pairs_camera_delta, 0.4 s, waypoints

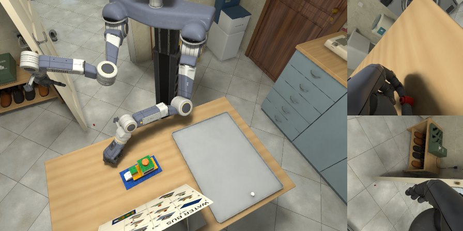R -621 -159 1045, 37 26 89, -92 -4 39, 96, tips 15 -12 123, 21 106 124, 4 106 125, -13 107 122, -28 104 102. L -300 229 1022, 5 73 68, 81 -43 40, 3, tips 18 -34 106, 18 -59 107, 7 -44 65, -10 -41 57, -21 -41 52. Base. Camera 1845, 4 -57 -82

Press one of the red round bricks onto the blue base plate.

R: position x=+0 y=+0 z=+0 | L: position x=+10 y=-1 z=-30 rotation rx=+0.0 ry=-0.3 rz=-0.5 grip=-3 thumb thumb_x=+0 thumb_y=-9 thumb_z=-4 index index_x=+1 index_y=+9 index_z=-5 middle middle_x=+0 middle_y=-1 middle_z=-2 ring ring_x=-1 ring_y=-3 ring_z=-1 little little_x=+0 little_y=+0 little_z=+0 | base forward=+0 left=+0 turn_left=+0.0
